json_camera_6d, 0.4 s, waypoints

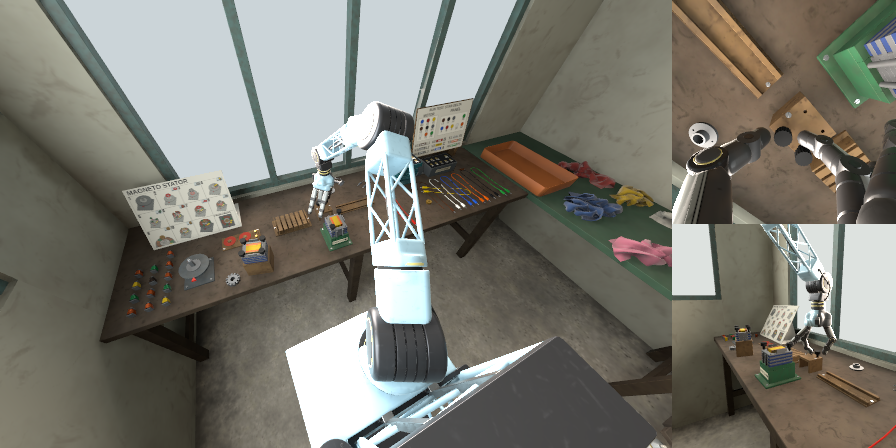R -56 -133 1213, 1 65 76, -39 70 -60, 36, tips 0 -30 176, 30 125 157, 0 29 178, -30 123 159. Camera 925, 0 -65 -76
{"arm": {"position": [-0.056, -0.133, 1.213], "rotation": [0.920, 0.295, -0.260, -0.393, 0.699, -0.597], "gripper": 0.036, "thumb": [0.000, -0.030, 0.176], "index": [0.030, 0.125, 0.157], "middle": [0.000, 0.029, 0.178], "ring": [-0.030, 0.123, 0.159]}}

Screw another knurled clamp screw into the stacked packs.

{"arm": {"position": [-0.056, -0.133, 1.214], "rotation": [0.920, 0.295, -0.259, -0.393, 0.700, -0.597], "gripper": 0.026, "thumb": [0.000, -0.025, 0.176], "index": [0.030, 0.125, 0.157], "middle": [0.000, 0.022, 0.178], "ring": [-0.030, 0.125, 0.156]}}
